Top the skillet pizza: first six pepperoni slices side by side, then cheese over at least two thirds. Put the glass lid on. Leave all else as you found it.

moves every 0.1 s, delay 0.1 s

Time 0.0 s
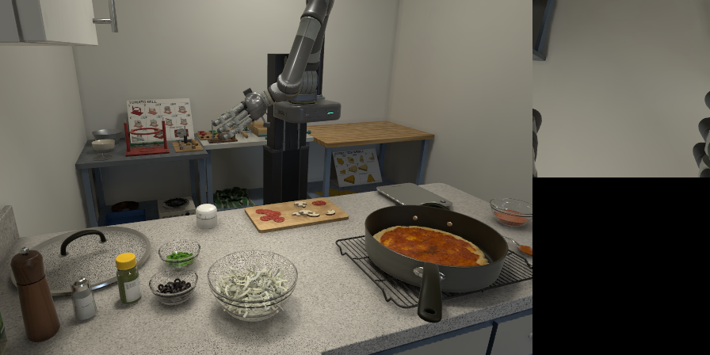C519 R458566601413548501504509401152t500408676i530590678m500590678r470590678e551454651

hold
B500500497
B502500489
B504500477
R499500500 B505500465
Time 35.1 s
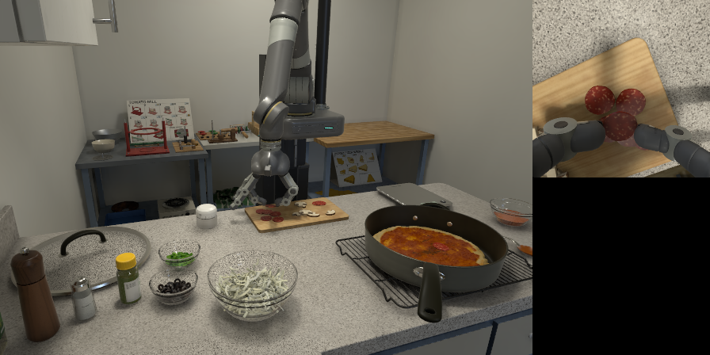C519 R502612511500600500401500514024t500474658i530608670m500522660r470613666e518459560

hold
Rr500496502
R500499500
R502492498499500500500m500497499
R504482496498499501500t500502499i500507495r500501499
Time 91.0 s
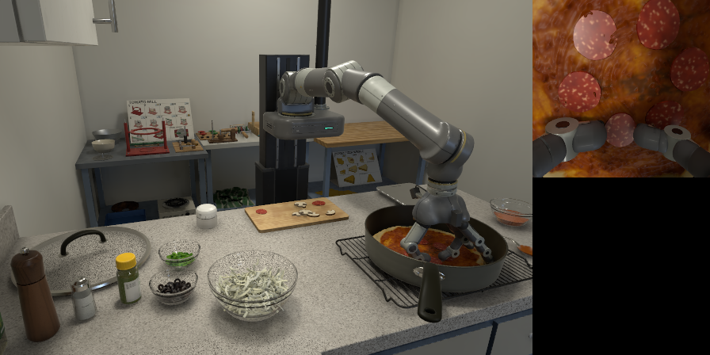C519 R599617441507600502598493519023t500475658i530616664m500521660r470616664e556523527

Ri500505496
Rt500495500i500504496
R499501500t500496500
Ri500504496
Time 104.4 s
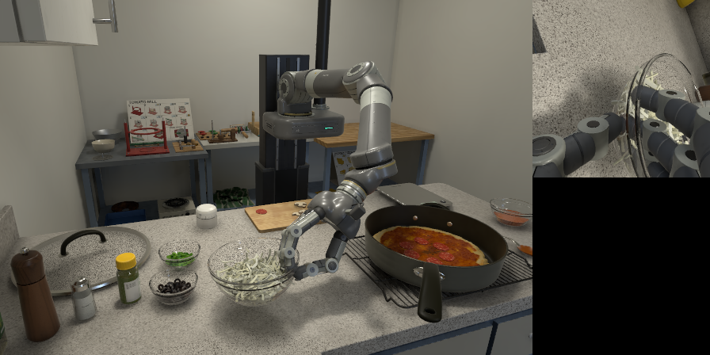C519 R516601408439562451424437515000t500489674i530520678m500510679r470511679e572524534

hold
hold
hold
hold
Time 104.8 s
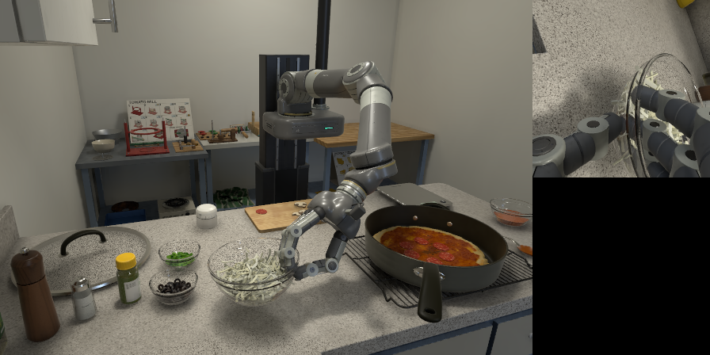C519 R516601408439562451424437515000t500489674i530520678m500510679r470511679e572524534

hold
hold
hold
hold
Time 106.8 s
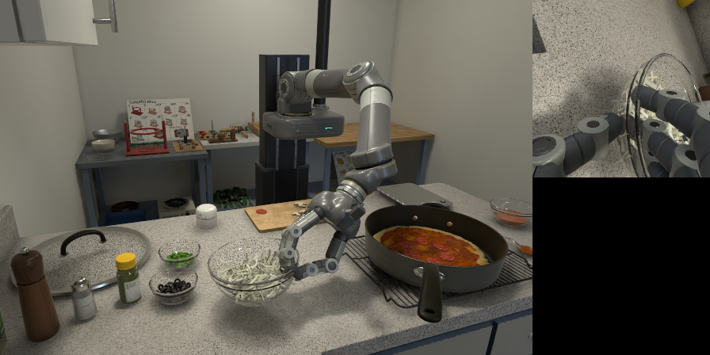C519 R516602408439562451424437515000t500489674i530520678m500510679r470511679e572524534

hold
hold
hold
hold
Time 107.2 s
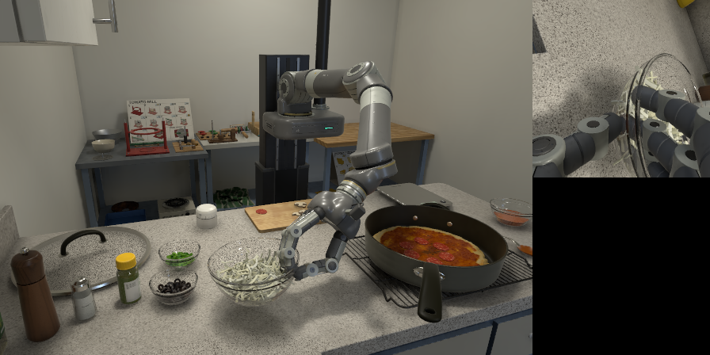C519 R516602408439562451424437515000t500489674i530520678m500510679r470511679e572524534

hold
hold
hold
hold
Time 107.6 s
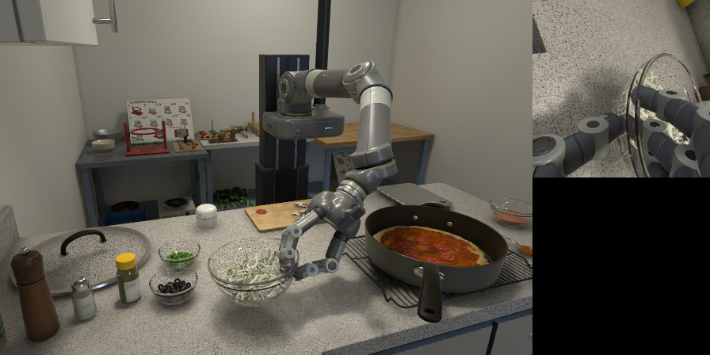C519 R516602408439562451424437515000t500489674i530520678m500510679r470511679e572524534

hold
hold
hold
hold
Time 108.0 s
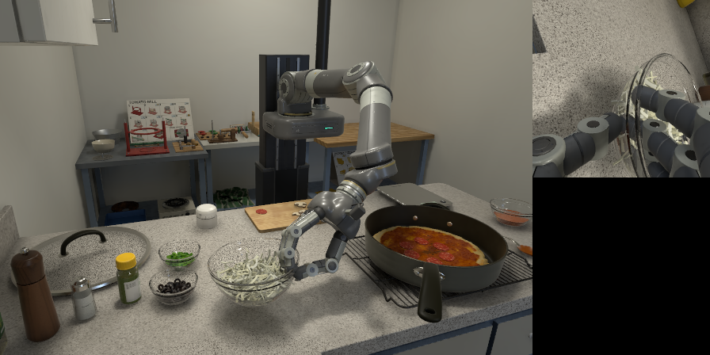C519 R516602408439562451424437515000t500489674i530520678m500510679r470511679e572524534

hold
hold
hold
hold
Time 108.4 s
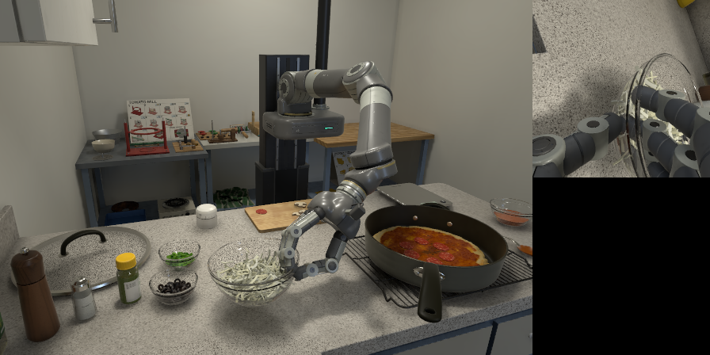C519 R516602408439562451424437515000t500489674i530520678m500510679r470511679e572524534

hold
hold
hold
hold
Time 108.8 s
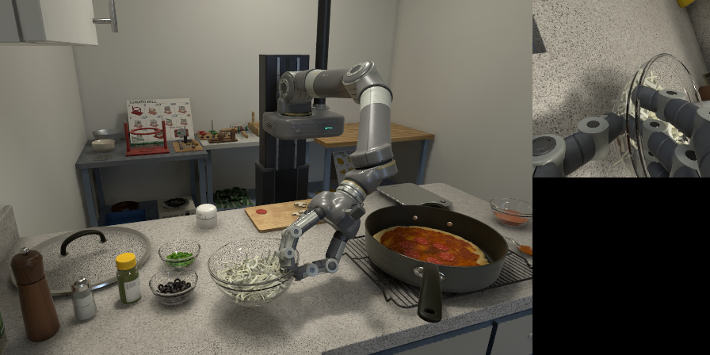C519 R516602408439562451424437515000t500489674i530520678m500510679r470511679e572524534

hold
hold
R506487503500500501500
R510474505499500499500
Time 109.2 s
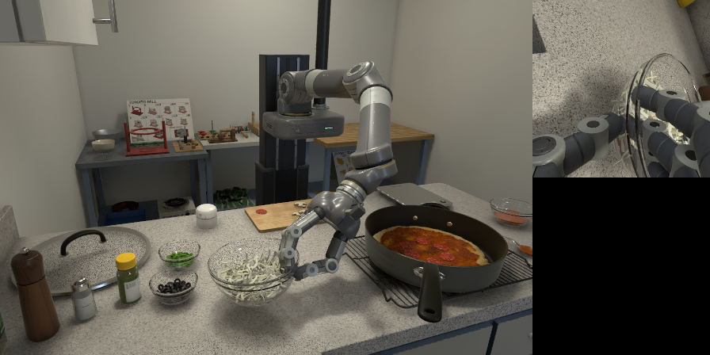C519 R516602408439562451424437515000t500489674i530520678m500510679r470511679e572524534

R517461507499499497500
R525456510499498494500
R532453514498497491500
R538455518498496489500
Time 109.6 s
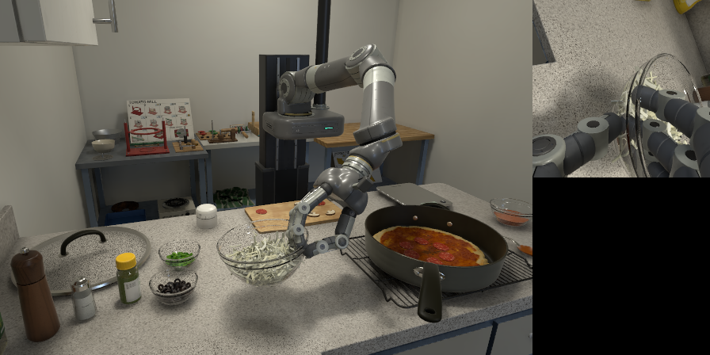C519 R523585411446567448418445514000t500489674i530520678m500510679r470511679e575503541

R545461521499495488500
R550469523499494487500
R553479525499494488500
R555485527500494491500
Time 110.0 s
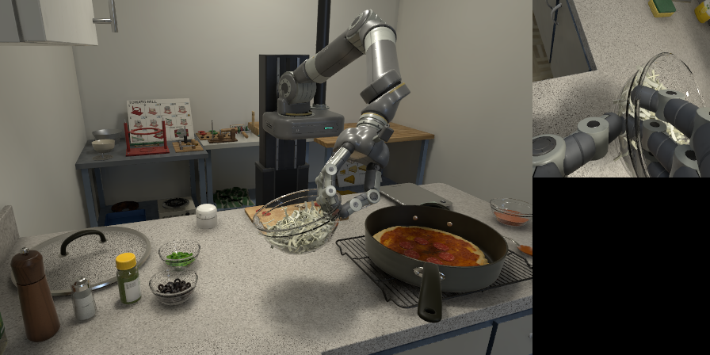C519 R539572420463574444409460508000t500489674i530520678m500510679r470511679e575486550

R557490528500494494500
R558494527500493496500
R557496527500493498500
R556497528500493500500e517491527
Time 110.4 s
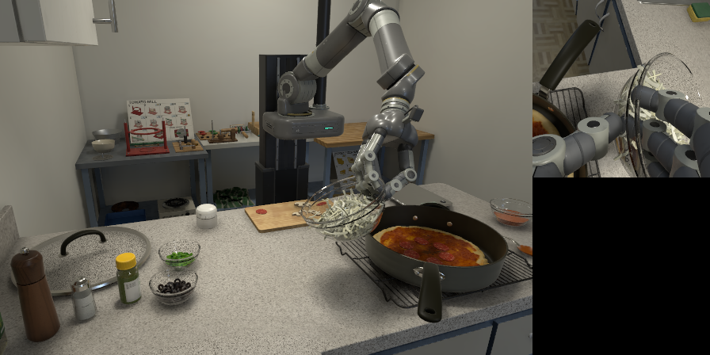C519 R563569432477577441404471499000t500489674i530520678m500510679r470511679e578474563

R557497528500493501500e518493526
R558496528500493500500
R557494528501494497500
R554492527501494494500
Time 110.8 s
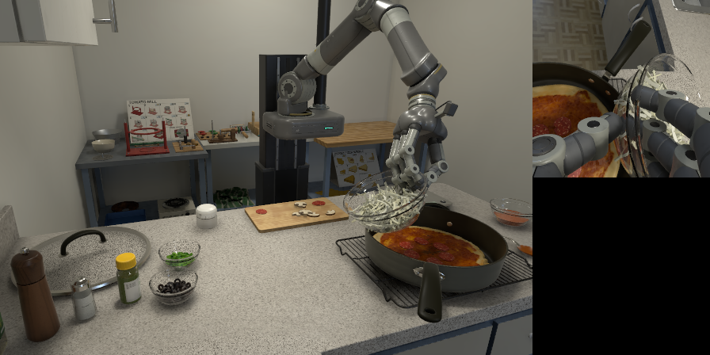C519 R587568444485578439405472488000t500489674i530520678m500510679r470511679e585471574

R551488527502493488500
R549484525504493483500
R541483522505494480500
R534483519506494478500
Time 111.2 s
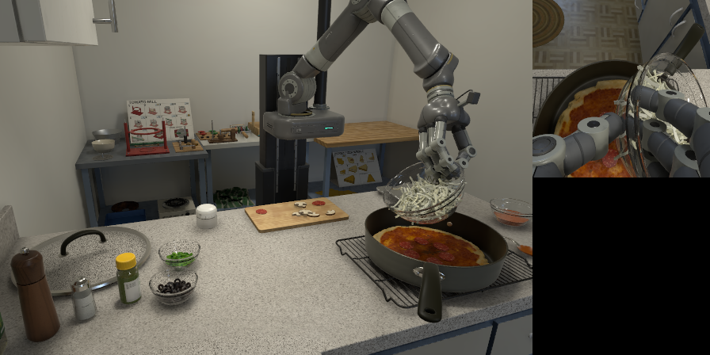C519 R609565455505581442403490478000t500489674i530519678m500510679r470512679e580463580

R528483516506495478500e456483490
R523484514506495478500e461488490
R519488512507495478500e464493487
R515491510508496479500e467498485
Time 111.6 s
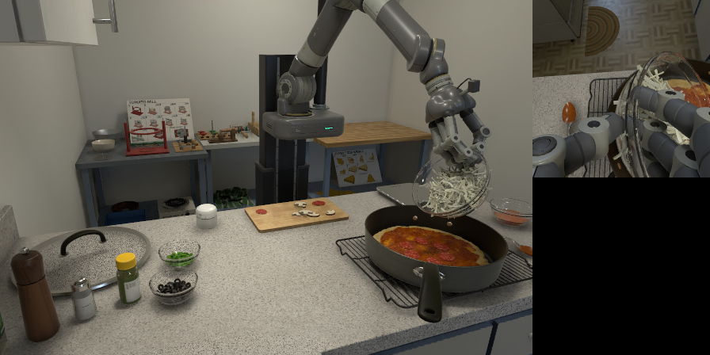C519 R622559462535580451407524472000t500490674i530519678m500510679r470513679e562456575

R512492507508496479500e470501483
R510493506508496478500e470505479
R509496505509496477500
R508498504509496478500
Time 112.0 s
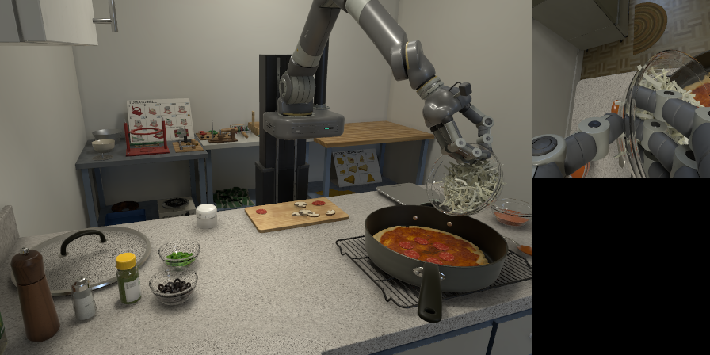C519 R628556465561570463421554471000t500490674i530517677m500510679r470514680e549456567

R508499504508497480500
R508499505507497483500
R507500505505497486500
R505500504504498490500
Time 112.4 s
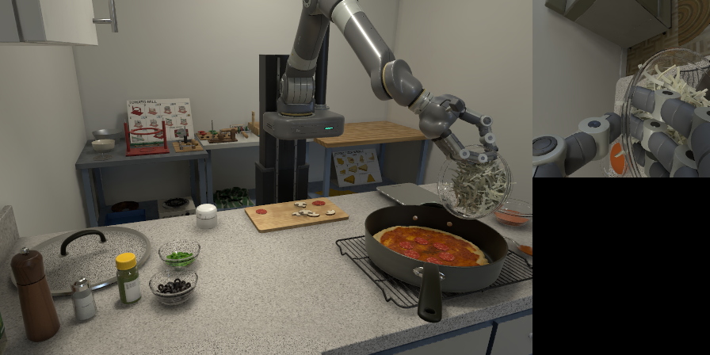C519 R631556466580554474441577476000t500490674i530515676m500510679r470516680e540462557

R503499504503499494500
R503498505
hold
hold
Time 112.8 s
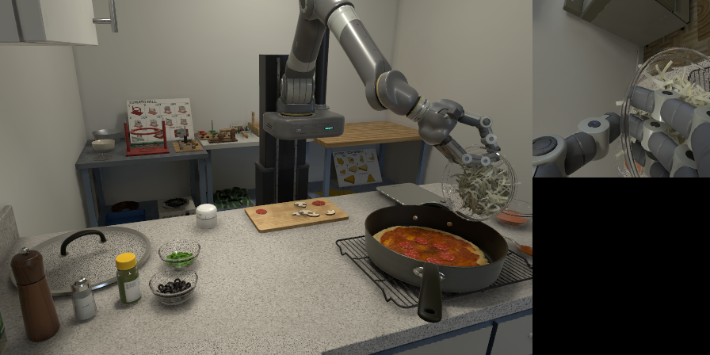C519 R632557465585547476448582478000t500490674i530515676m500510679r470516680e537465553

hold
hold
hold
hold
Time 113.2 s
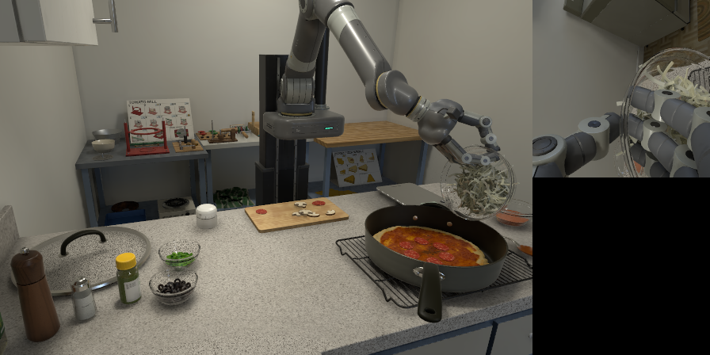C519 R632557465585547476448582477000t500490674i530515676m500510679r470516680e537465553

hold
hold
R484498515502500498500
R467498526502500497500
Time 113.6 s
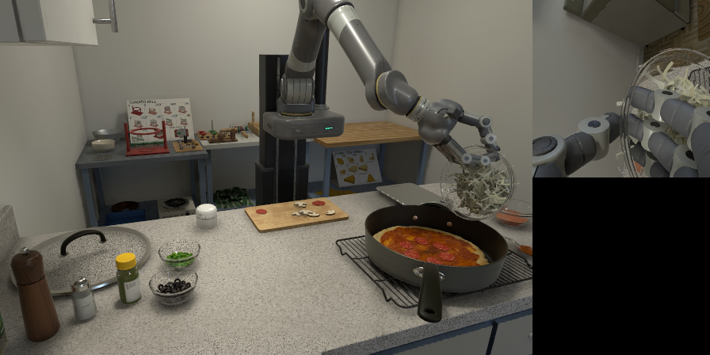C519 R631557466585547477448583478000t500490674i530514676m500510679r470516680e536464554

R467497528502500496500
R474498522503499497500
R464499503503499497500
R449499484502499497500
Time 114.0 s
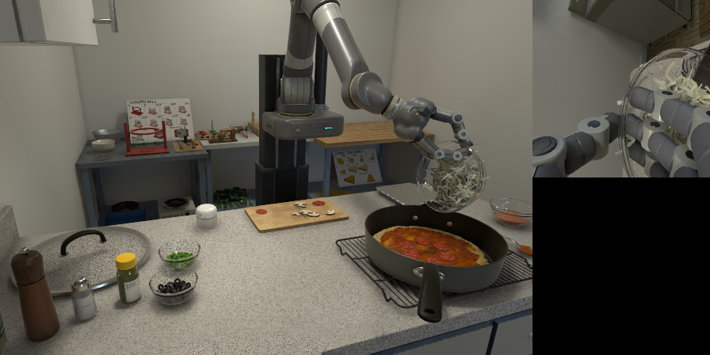C519 R617556475587544477451585479000t500489675i530515676m500510679r470515679e528460559

R460501474502499497500
R484500472502500496500
R491497467502500497500
R488497458502499497500
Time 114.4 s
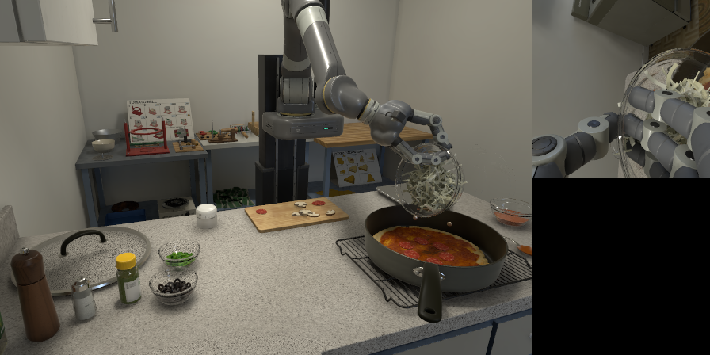C519 R603556462588541478455587481000t500489675i530515676m500510679r470515679e524467551

R507500461502500497500
R534501472501501497500
R539498482501500497500
R529496487501500496500
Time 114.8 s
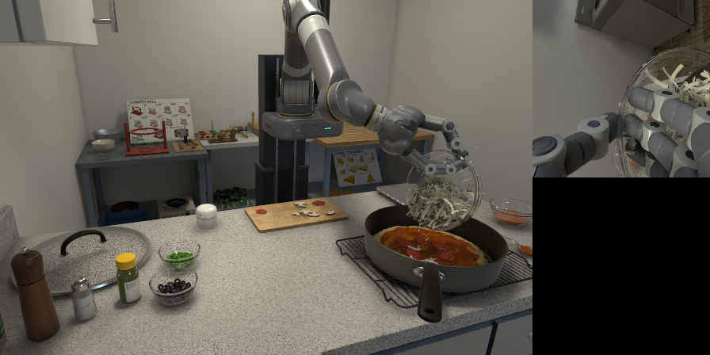C519 R606556447590540480457588482000t500489675i530515676m500510679r470516680e526475543

R536496501501501495500
R549496520502501496500
R538495531502500497500
R515493533502500496500
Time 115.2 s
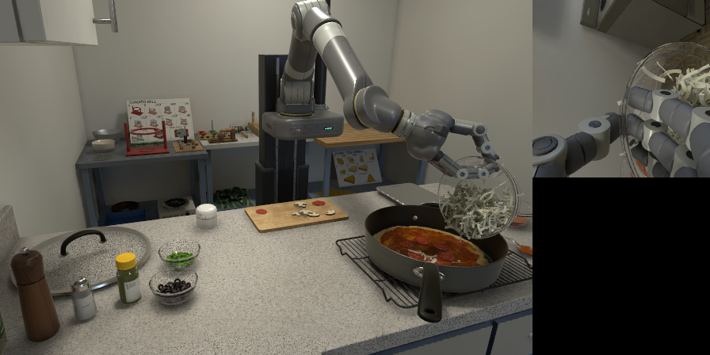C519 R624556448591536480461590483000t500490674i530513675m500511679r470519681e533478542

R506496539502501496500
R510496546502500496500
R491496544502499497500
R465496533502499497500
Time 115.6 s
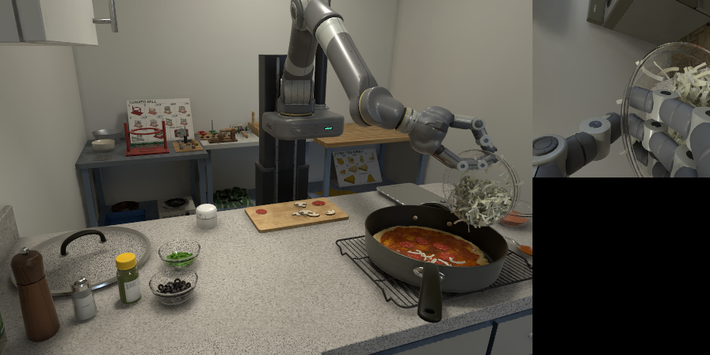C519 R627556461592533479464592485000t500491674i530513675m500511679r470520681e531471547

R461497523502500496500
R471497518502499496500
R464499503502499497500
R450500485502499497500
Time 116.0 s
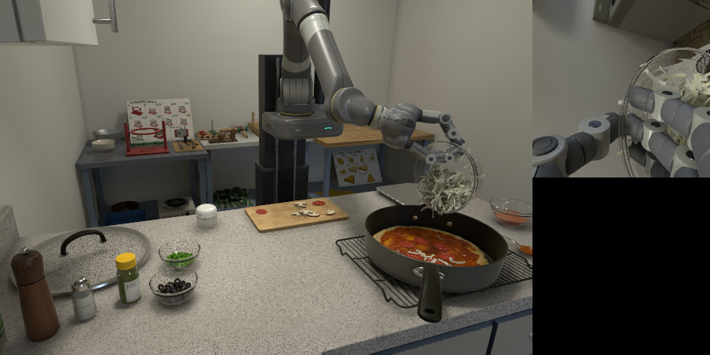C519 R611554472593529480468594486000t500490674i530515676m500511679r470516680e521466553

R461501474502499496500
R485501472502499496500
R494499466501500497500
R491498457501500496500
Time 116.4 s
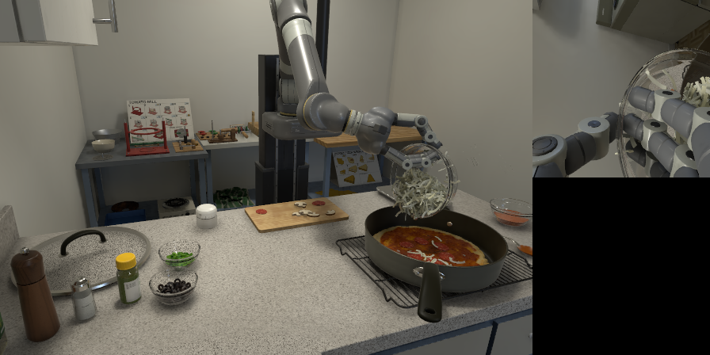C519 R596555461595526481471595488000t500489675i530515676m500510679r470516680e516471548

R508499461502501495500
R533502472502501496500
R539498481501501496500
R530498486501501496500
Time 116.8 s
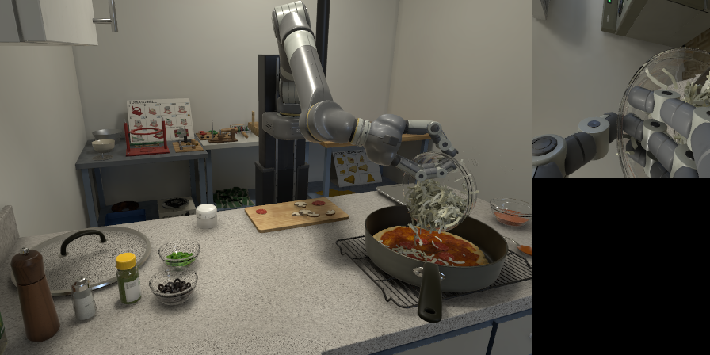C519 R600555445596523482475596490000t500489675i530515676m500510679r470516680e519483538

R536496500502501495500
R548497518502501495500
R538497529502501496500
R513495531502501496500
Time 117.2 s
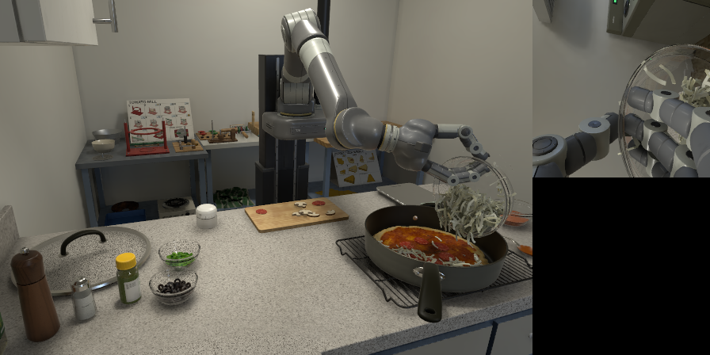C519 R618556446597518481480598491000t500490674i530514675m500511679r470518680e526485537

R499497535502500496500
R502497540502500496500
R509495531502499497500
R508495515
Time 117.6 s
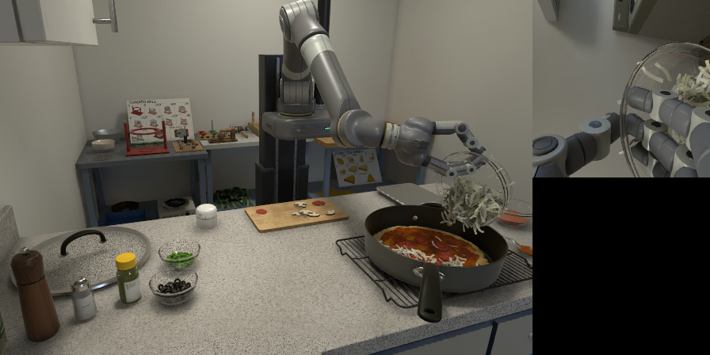C519 R619555460597515480484598494000t500490674i530514675m500511679r470519680e523478541

hold
hold
hold
hold
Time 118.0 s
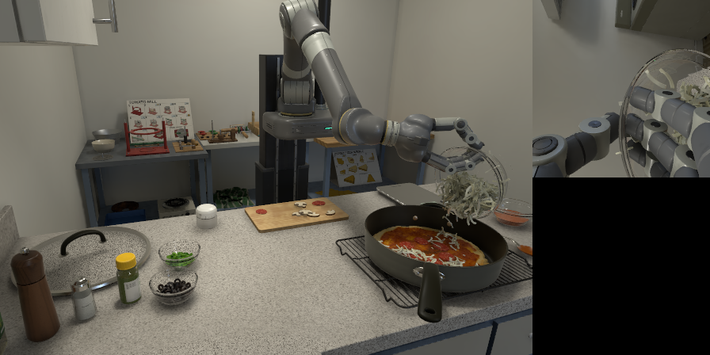C519 R620555461597514481485599494000t500490674i530515676m500511679r470517680e523478541

hold
hold
hold
hold
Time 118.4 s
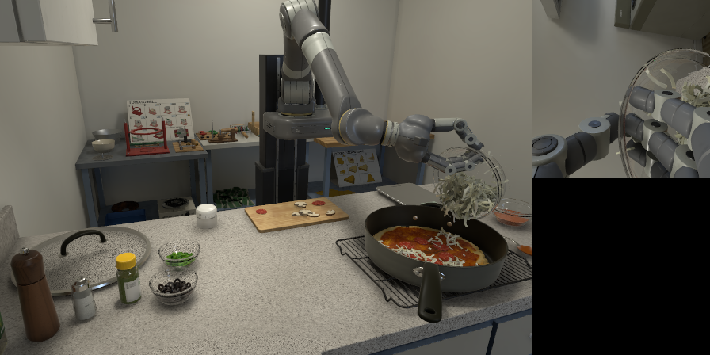C519 R620555461597514481484599494000t500490674i530515676m500511679r470517680e523478541

hold
hold
hold
R502498502
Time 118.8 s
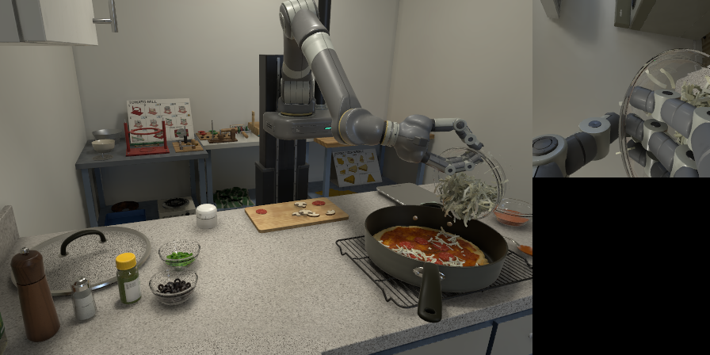C519 R620555461597514481484599494000t500491674i530515676m500511679r470517680e523479541

hold
hold
hold
hold
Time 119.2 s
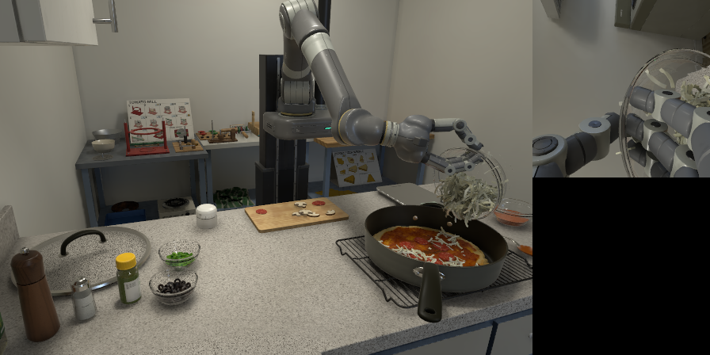C519 R620555461597514481484599494000t500491674i530515676m500511679r470517680e522479541

hold
hold
hold
hold
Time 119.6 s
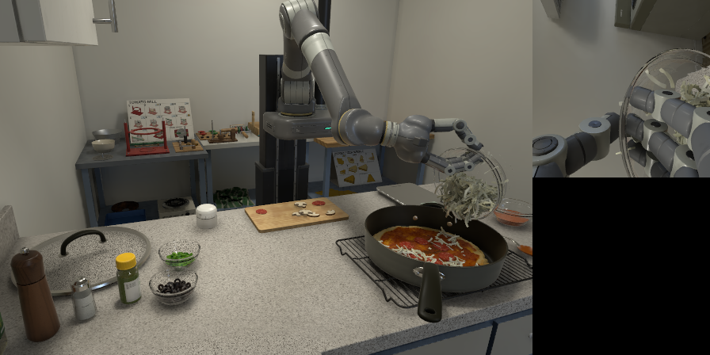C519 R620555461597514481484599494000t500491674i530515676m500511679r470517680e522479541

hold
hold
hold
hold
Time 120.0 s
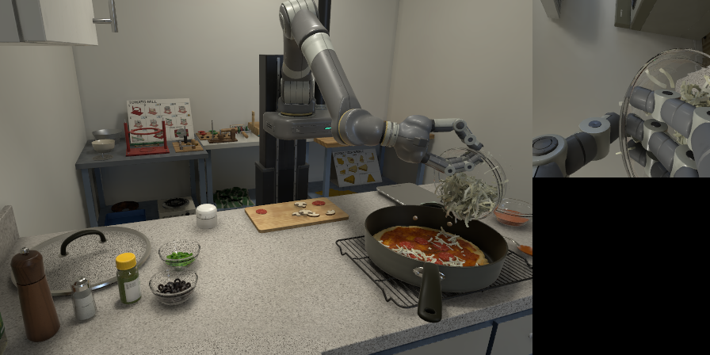C519 R620555461597514481484599494000t500491674i530515676m500511679r470517680e522479541

hold
hold
hold
hold
